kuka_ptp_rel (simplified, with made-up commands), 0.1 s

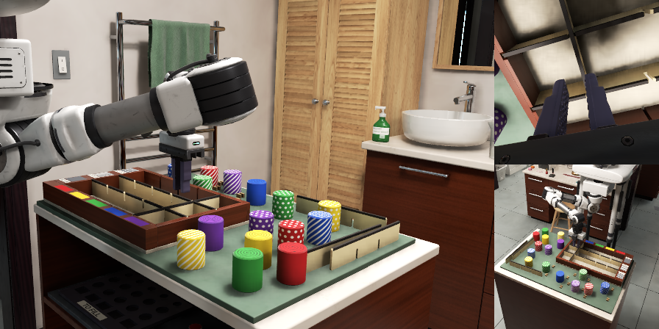R joints 59 107 -83 126 107 -85 71, 616 42 109, 1 0 -100, 5 100 0, 19. Torso joints 621. Base. Camera -63 -834 405, 70 69 -22, 71 -71 3

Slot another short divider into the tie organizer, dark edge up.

PTP_REL {A1 0.15, A2 0.54, A3 -0.31, A4 -2.88, A5 0.36, A6 -0.43, A7 1.22}
